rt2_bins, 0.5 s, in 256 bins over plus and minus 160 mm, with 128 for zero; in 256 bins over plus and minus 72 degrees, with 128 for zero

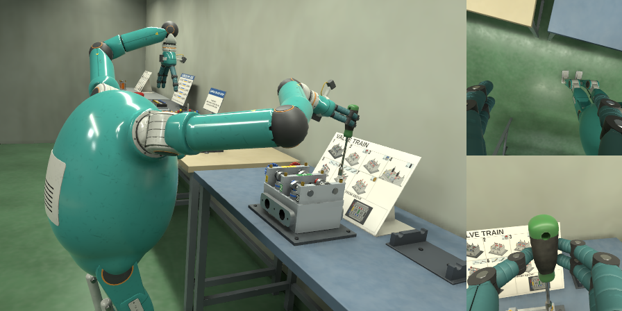R 591 -352 1235, 91 -24 -35, -25 -97 1, 25, tips 0 -21 145, 12 22 146, -12 22 146. L 338 430 1255, 0 0 -100, 0 -100 0, 126, tips 0 75 145, 12 -74 147, -12 -74 147. Base. Camera -417 -1158 1400, 56 79 -24, 82 -56 7

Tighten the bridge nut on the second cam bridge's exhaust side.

0 136 157 132 129 131 182 233 128 128 128 128 128 128 128 128 128 128 128 128 128 128 128 0 128 128 128 128 128 128 128 128 128 128 128 128
